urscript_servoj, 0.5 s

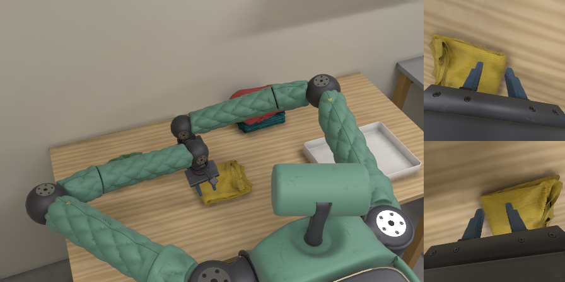R joints 100 16 -109 95 96 -83 -103, 755 68 72, 0 -18 -98, 0 -98 18, 44. L joints 94 43 -101 124 88 -72 81, 618 67 72, 0 -18 -98, 0 98 -18, 44. Torso joints 589. Base. Camera -457 446 1389, 68 -25 -68, -36 -93 -1
servoj([1.7502, 0.2748, -1.8972, 1.6541, 1.6784, -1.4526, -1.8028]) # right
rq_move(154) # right
servoj([1.6330, 0.7477, -1.7586, 2.1593, 1.5445, -1.2491, 1.4062]) # left
rq_move(153) # left
set_torso([0.589])
set_base([0.000, 0.000, 0.0000])

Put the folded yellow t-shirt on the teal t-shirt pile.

servoj([1.7196, 0.2612, -1.9302, 1.6465, 1.6451, -1.4102, -1.7895]) # right
servoj([1.5876, 0.7461, -1.7871, 2.1484, 1.4852, -1.2174, 1.4057]) # left
set_base([0.000, 0.000, 0.0002])
